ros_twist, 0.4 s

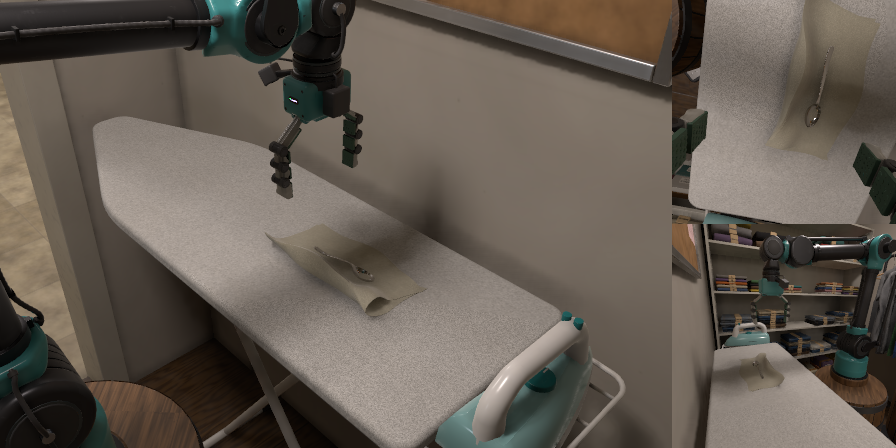R 547 265 1074, 0 0 -100, 69 72 0, 116. Camera 602 -586 1569, -3 83 -56, 100 4 0

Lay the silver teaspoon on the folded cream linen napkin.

finished: true
